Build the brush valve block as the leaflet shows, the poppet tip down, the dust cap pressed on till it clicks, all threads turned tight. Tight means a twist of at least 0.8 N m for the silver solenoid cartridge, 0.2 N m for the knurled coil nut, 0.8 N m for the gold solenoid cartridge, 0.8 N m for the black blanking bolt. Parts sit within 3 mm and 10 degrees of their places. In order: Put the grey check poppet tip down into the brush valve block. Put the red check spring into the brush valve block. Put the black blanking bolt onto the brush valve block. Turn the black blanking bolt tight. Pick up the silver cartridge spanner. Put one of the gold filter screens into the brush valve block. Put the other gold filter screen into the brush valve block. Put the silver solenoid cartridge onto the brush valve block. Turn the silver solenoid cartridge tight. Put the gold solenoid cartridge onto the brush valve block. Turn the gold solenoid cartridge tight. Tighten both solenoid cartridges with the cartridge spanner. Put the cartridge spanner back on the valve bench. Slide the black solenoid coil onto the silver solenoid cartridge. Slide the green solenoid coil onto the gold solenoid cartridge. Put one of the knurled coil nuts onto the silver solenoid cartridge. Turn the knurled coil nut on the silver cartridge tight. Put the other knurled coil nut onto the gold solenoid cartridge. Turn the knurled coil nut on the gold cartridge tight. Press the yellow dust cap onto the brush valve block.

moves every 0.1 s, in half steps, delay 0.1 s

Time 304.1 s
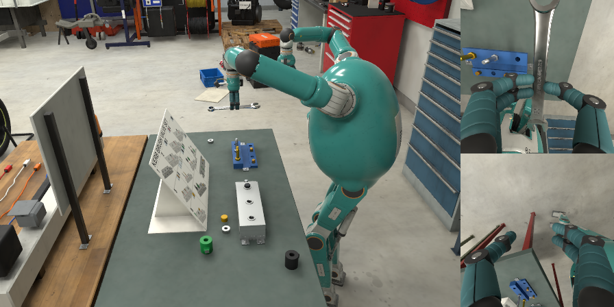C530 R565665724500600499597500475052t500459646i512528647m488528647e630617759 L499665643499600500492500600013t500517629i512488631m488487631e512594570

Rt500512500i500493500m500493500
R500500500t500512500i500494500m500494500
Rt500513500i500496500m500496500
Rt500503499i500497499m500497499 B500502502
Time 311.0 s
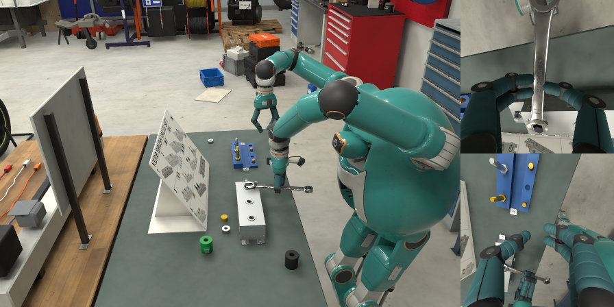C530 R528665588500600499594500534020t500481645i512518646m488518646e562617654 L535693525503599513480514403013t500517629i512488631m488488631e562588465

L490500497500502500500
L495498490500512500500
L495498482500520500500
L494500479500526500500
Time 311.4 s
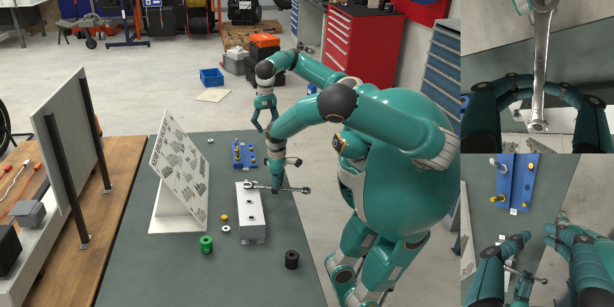C530 R528665588500600499594500534020t500481645i512518646m488518646e562617654 L533693523504599513475514404013t500517629i512488631m488488631e562590464

L493498477500526500500
L492498479500526500500
L492498479500526500500
L490500478500526500500
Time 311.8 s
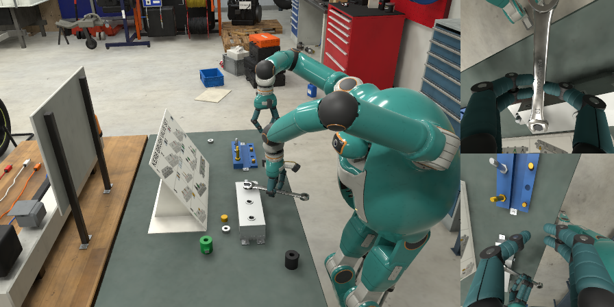C530 R528665588500600499594500534020t500481645i512518646m488518646e562617654 L532693519506599512457514411013t500517630i512488631m488488631e561593458

L488500477500526500500
L486498479499526502500
L488498479499526502500
L490498486
